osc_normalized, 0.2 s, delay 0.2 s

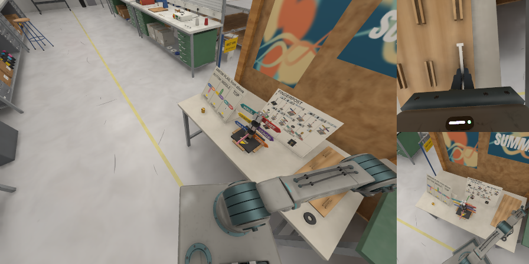R 160 -714 30, 10 -18 -98, -88 -47 0, 5. Base. Camera -2 146 834, 60 -3 -80, -6 -100 0

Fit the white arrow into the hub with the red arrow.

[0.013, 0.028, 0.249, 0.004, 0.000, 0.117, 1.00, 0.000, 0.000, 0.000]
